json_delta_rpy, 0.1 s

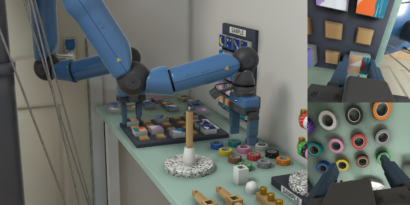R 549 -362 77, 0 0 -100, 0 -100 0, 94. L 327 43 30, 0 0 -100, -100 4 0, 41. Base. Camera -149 -1628 568, 31 91 -26, 95 -32 -1

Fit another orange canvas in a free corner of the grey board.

{"left": {"grip": 0.60}}
